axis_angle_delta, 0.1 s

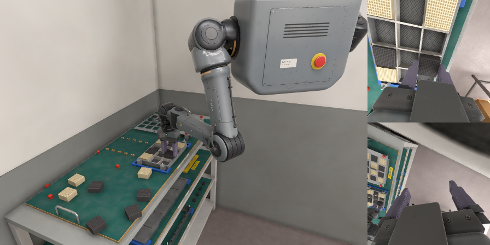R 560 -173 399, 0 0 -100, 0 -100 0, 94. L 262 359 54, 0 0 -100, -56 -83 0, 46. Base. Camera -725 455 656, 90 -15 -41, -18 -98 -3

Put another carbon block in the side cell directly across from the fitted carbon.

right position: 0.0 0.0 0.0
left position: 0.0 0.0 -0.9; rotation: 0.40 -0.86 0.30 0.1; gripper: 4.0
base: 0.0 0.0 0.0
